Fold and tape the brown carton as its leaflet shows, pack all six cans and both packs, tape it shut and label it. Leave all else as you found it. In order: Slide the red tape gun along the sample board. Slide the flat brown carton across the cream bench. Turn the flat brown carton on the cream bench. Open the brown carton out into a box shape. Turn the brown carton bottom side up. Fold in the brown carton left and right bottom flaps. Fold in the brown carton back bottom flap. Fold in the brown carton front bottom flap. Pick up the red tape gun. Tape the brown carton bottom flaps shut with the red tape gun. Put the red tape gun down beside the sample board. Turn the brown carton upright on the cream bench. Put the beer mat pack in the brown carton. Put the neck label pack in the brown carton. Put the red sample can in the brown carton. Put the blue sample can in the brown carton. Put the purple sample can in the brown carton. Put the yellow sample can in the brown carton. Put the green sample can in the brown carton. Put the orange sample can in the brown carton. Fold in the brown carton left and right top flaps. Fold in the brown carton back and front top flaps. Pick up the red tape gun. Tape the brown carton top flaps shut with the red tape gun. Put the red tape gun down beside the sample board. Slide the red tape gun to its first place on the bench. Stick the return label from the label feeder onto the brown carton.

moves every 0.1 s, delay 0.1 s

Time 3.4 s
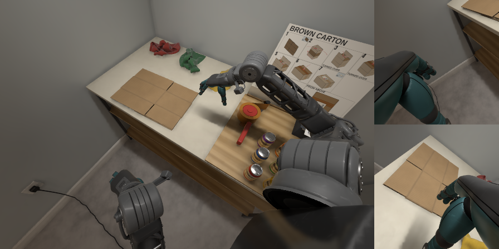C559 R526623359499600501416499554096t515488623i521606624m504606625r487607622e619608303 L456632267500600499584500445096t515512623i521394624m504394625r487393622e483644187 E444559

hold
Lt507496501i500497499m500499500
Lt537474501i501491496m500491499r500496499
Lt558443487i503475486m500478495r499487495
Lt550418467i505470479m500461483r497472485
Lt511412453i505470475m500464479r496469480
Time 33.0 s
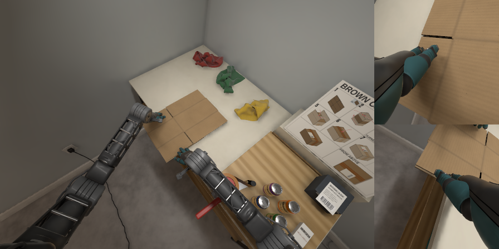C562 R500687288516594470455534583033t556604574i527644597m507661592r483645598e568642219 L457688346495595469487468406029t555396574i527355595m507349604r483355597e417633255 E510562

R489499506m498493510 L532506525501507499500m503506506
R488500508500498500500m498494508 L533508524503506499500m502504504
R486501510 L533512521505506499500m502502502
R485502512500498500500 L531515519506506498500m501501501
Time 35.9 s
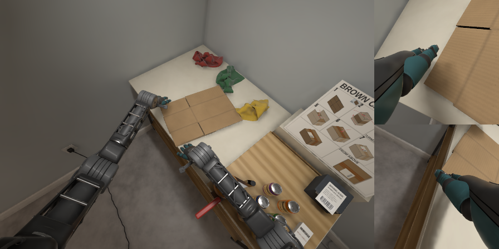C562 R505683292515594469459534585030t556604574i527644597m504654602r483645598e569641220 L459686370498599485485485402027t555396574i527357597m505350607r483355597e427624268 E510562

R500511499 L500512500
R500517500 L501517498
R499518502 L501518497
R497515505 L502514494499500500500
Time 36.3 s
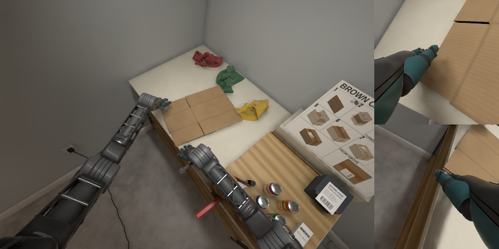C562 R505689292515594469459534585030t556604574i527644597m504654602r483645598e569641220 L460692369498599485485485402027t555396574i527357597m505350606r483355597e428625268 E510562

R497510507 L503508493497500501500
R496505510 L504503491497501501500
R495503511 L504499490496501501500m500497496
R495502510 L503499489496501501500m500497496e495502498
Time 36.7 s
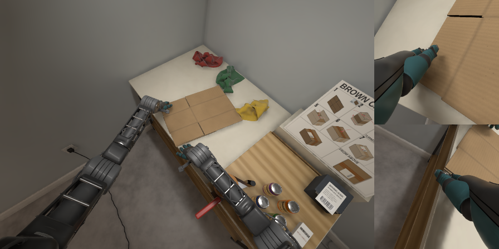C562 R503691295515594470459533585029t556604574i527644597m504653603r483645598e566641222 L461694366497598481484481403028t555396574i527356596m504348604r483355597e428626267 E510562

R496502508 L503499491m501498496
R498503506m501503497 L502500494498501500500
Rm501506494 Lm504503502
Lm505501500
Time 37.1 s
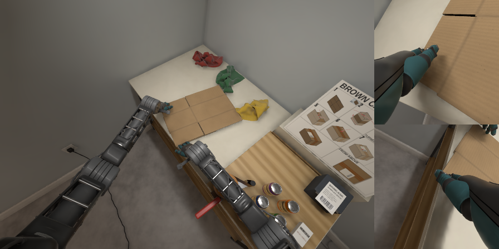C562 R502690298514595472459531586026t556604574i527644597m505646610r483645598e566641223 L462693364496598479484479404030t555396574i527356596m501345600r483355597e427626267 E510562

Rm500508492 Lm505504503
Rm500509491 Lm506502500
R499502502m500510489 L501501497m507504502
R498499504m500511488 L501499496m507502500
R497495505 L501497495499501500500m506502499
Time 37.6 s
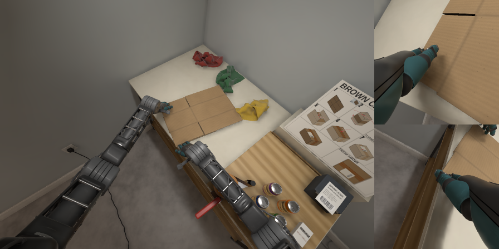C562 R502690298514595471459532586027t556604574i527644597m505649606r483645598e565640224 L462693363496598479484478404030t555396574i527356596m505344597r483355597e427626267 E510562

R496491504m499510487 L499497493498501500500m504502501
R493491498499498500500m499504495 L496495489496500501500m501502502
R488494490499496500500m500499501 L493493486494499501500m498501503
R481498483499494500500m500496506 L489493484493498501500m496501504
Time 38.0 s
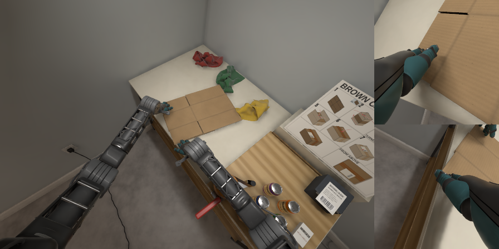C562 R499687297515594470457534584032t556604574i527644597m504658596r483645598e563640225 L461691359496597474485474405029t555396574i527356596m508346599r483355597e424628265 E510562

R474499481500493500500m500496506 L487494485493498501500m496501504
R469500484500492500500 L490496491m498502504
R467500490500492500500m500498502 L495499498499499500500m499501502
R468500500500493500500m500501499 L504503507502500499500
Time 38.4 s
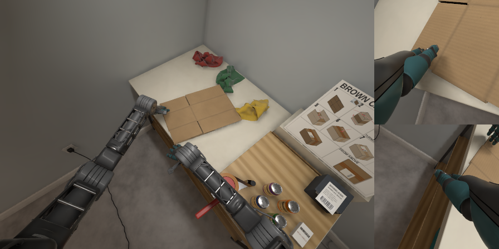C562 R488687291519594472448534579030t556604574i527644597m504654602r483645598e558640225 L457689354496595469487469406029t555396574i527356596m505347602r483355597e422628263 E510562

R470501508500495500500m500501499e483489521 L510507513505501499500m499500500
R475502513500497500500m500499500e488486526 L514509516506502499500
R483503513m500498501e494486524 L513510515506502499500
R491502504500499501500e501492514 L508508513505501499500
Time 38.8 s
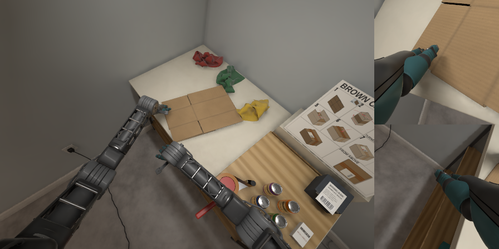C562 R477688295520594473445534576029t556604574i527644597m504653602r483645598e552636234 L461692361497597477485476404030t555396574i527356596m503346601r483355597e426627265 E510562

R498499494e507497505 L503506511505501499500
R502493488500499500500e510501499 L500499511504500500500m502502502
R502487487500498500500 L500492511503500500500
R501482490 L500485510503500499500m501502502
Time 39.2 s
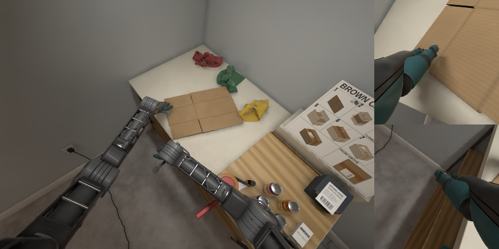C562 R477685292520594473443534575029t556604574i527644597m504653601r483645598e555635235 L462692366497598483485483403029t555396574i527356596m505347602r483355597e427626267 E510562

R501482494 L500483507m500499500
R500488497 L500489503501500500500
R500495499
hold
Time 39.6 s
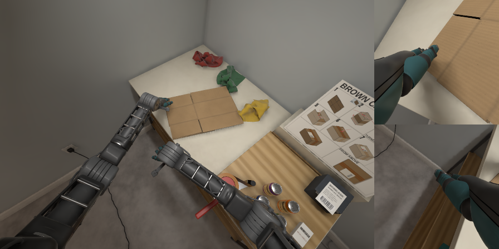C562 R477681290520594473443534575029t556604574i527644597m504653601r483645598e556635235 L462687368498599485484485402029t555396574i527356596m505346602r483355597e426626267 E510562

hold
L510497489499501500500
L522494477498503500500
L534491466497506501500
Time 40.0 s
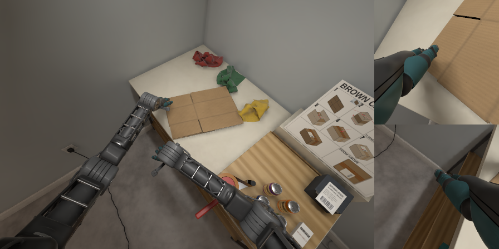C562 R477680290520594473443534574029t556604574i527644597m504653601r483645598e556635235 L466686363497599484483484403029t555396574i527356596m505346602r483355597e426628265 E510562

L539490460496508502500
L543488458495509502500
L544489456494510502500e507507491
L543491457493511502500e503500499
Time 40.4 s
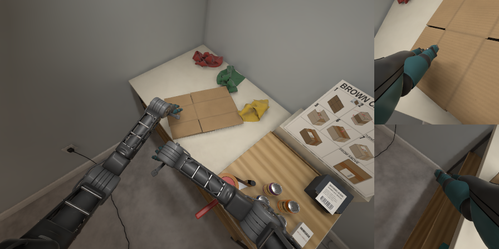C562 R477680290520594473443534574029t556604574i527644597m504653601r483645598e556635235 L480682349493598480473479406029t555396574i527356596m505346602r483355597e428632259 E510562

L541493459492512502500e503497504
L535497465492512502500e503495508
L528501472493511502500e505495508
L515502484
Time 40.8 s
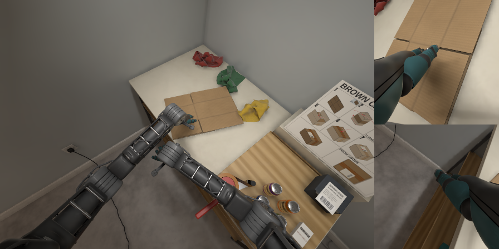C562 R477680290521594473443534574029t556604574i527644597m504653601r483645598e556635235 L497680332485595471458468415029t555396574i527356596m505346602r483355597e429631261 E510562

hold
hold
L500500500
L500502500
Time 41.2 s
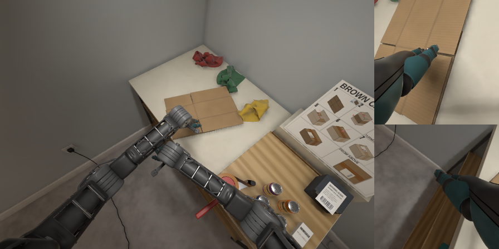C562 R477680290521594473443534574029t556604574i527644597m504653601r483645598e556635235 L498680330484594470456466417029t555396574i527356596m505346602r483355597e430630262 E510562

L500508500
L500515500
L500519500
L500520500
